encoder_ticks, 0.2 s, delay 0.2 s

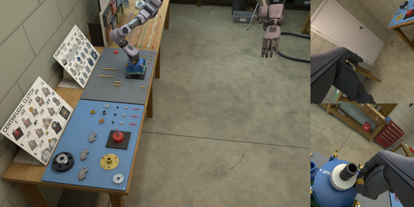R joints 27 29 60 62 -99 -102, 474 -425 138, 0 0 -100, -1 100 0, 11, tips 15 32 124, 21 59 126, 5 57 125, -12 43 56, -28 40 51. L joints 11 34 126 25 -82 1, 522 387 407, 26 20 -94, -95 24 -21, 96, tips 15 12 123, 26 -105 124, 5 -106 125, -16 -106 122, -40 -102 103. Torso joints 738. Base. Camera 1867 171 1213, -68 -22 -70, -30 95 0
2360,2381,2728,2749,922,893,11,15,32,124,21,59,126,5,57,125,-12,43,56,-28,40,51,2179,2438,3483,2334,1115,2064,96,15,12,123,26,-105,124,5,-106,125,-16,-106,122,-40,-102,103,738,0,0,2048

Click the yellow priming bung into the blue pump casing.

2379,2375,2680,2747,922,870,0,20,64,110,19,39,118,5,43,119,-12,42,56,-27,40,51,2178,2439,3483,2334,1115,2064,96,15,12,123,26,-105,124,5,-106,125,-16,-106,122,-40,-102,103,738,0,0,2048
